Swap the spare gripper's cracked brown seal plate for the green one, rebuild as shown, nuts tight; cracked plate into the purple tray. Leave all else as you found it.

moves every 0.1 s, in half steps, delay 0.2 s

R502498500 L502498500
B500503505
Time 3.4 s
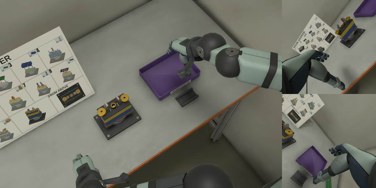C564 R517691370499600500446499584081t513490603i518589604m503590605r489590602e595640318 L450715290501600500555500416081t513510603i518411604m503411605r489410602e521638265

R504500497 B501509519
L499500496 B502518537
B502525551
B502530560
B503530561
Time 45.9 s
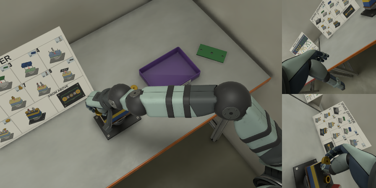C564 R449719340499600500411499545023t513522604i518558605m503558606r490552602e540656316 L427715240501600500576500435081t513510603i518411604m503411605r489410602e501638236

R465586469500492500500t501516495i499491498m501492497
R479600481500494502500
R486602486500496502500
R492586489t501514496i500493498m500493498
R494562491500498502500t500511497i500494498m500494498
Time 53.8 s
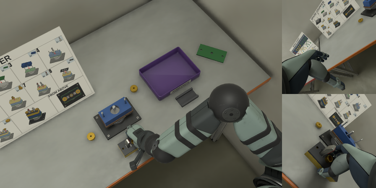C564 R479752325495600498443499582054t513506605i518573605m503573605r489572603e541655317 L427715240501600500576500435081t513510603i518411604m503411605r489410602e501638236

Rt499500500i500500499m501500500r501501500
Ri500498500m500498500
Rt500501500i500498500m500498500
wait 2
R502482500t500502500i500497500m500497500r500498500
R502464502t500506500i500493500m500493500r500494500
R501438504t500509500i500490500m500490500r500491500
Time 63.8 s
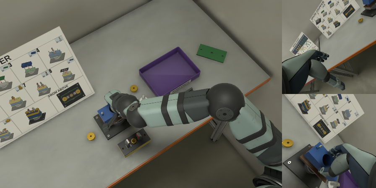C564 R462730350499600500445499583045t513512605i518569605m504569606r490569602e540656318 L426715240501600500576500435081t513510603i518411604m503411605r489410602e501638236

R514422500
R550450496
R590480492
R606516491
R606546491
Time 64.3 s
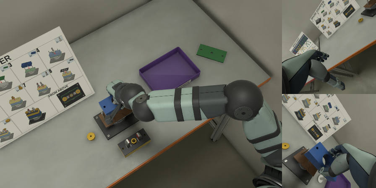C564 R472715349499600501445499583045t513512605i518569605m504569606r490569602e552647317 L426716240501600500576499435081t513510603i518411604m503411605r489410602e501638236

R596572491
R586586490
R582594491
R580590491
R562572492
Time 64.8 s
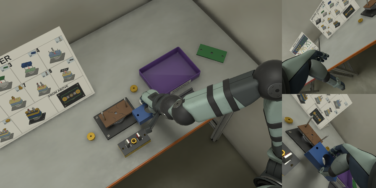C564 R497735347499600501445499583045t513512605i518569605m504569606r490569602e566646327 L427715240501600500576500435081t513510603i518411604m503411605r489410602e501638236

R540552494
R519532495
R506516497
R502510498
R502508500t500517497i500492499m500494499
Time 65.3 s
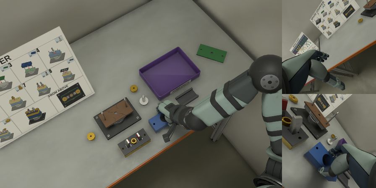C564 R507749346499600501445499583045t513512605i518569605m504569606r490569602e565650332 L427715240501600500576500435081t513510603i518411604m503411605r489410602e501638236

R502504500t500506500i500497500m500498500r500499500
Rt500499500i500501500m500501500r500501500
hold
Ri500501500m500501500r500501500
Rt500499500i500501500m500501500r500502500
Rt500497500i500503500m500503500r500503500
Rt500493500i500506500m500505500r500506500
Rt500494500i500504500r500504500
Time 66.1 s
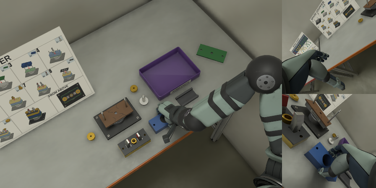C564 R507750346499600501445499583050t513509605i518571605m503571606r490571602e564651332 L427715240501600500576500435081t513510603i518411604m503411605r489410602e501638236

Rt500497500i500501500m500501500r500502500
Ri500499500
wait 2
R502482498t500496500i500504500m500504500r500504500
R496460499e524488496
R474438502498500502500i500503500e520482489
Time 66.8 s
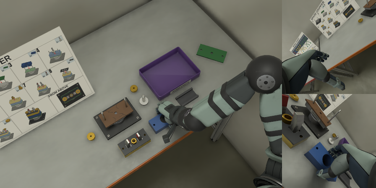C564 R507750346499600501445499583059t513503605i518575605m503575606r490576602e564650332 L427715240501600500576500435081t513510603i518411604m503411605r489410602e501638236

R448422504t500499500e506480477
R430410505498500502500
R420408507
R416422507498500502500
R410442506499500504500
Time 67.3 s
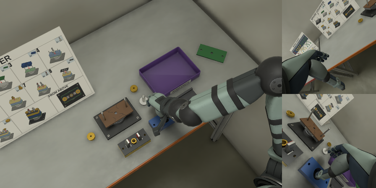C564 R494730347498600499445499583067t513500605i518579605m503578606r490579602e566645325 L427715240501600500576500435081t513510603i518411604m503411605r489410602e501638236

R400472508499500504500
R396502508499500504500
R418544505499500504500
R448578502499500504500
R474582502
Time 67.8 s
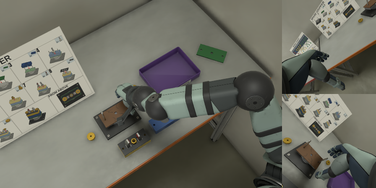C564 R468722349495600497445500583067t513500605i518579605m503579606r490579602e547652320 L427715240501600500576500435081t513510603i518411604m503411605r489410602e501638236

R490566502
R498546500
R502530500500500502500t500501500i500499500m500499500r500499500
R502516500t500504500i500495500m500495500r500495500
Rt500508500i500492500m500492500r500492500
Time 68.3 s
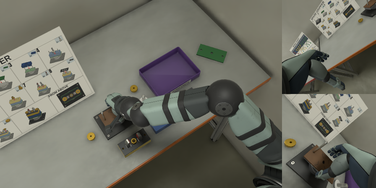C564 R462740350494600497445499584067t513500605i518579605m503578606r490579602e539661322 L427715240501600500576500435081t513510603i518411604m503411605r489410602e501638236

Rt500510500i500496500m500496500r500495500
Rt500504500i500496500m500495500r500496500
Rt500501500i500498500m500499499r500500499
Rt500507500i500495500m500497499r500499500
Rt500513499i500493500m500496499r500498500
